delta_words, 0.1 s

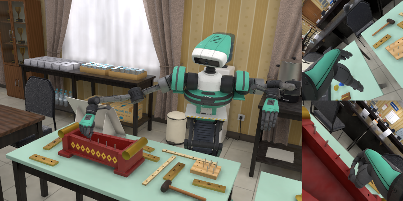R -333 713 1475, 0 100 -7, -21 -7 -98, 0, tips 18 37 106, 19 53 108, 6 45 64, -10 42 57, -22 41 53. L 622 546 1369, 0 100 0, 43 0 90, 96, tips 15 12 123, 21 -106 124, 4 -106 125, -13 -107 122, -28 -104 102. Base. Camera 867, 1 30 95, 100 -4 0

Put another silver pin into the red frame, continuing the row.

R down 5 away 1t501504499i500497498m500500500r500500500l500500500 L right 0 B500500500
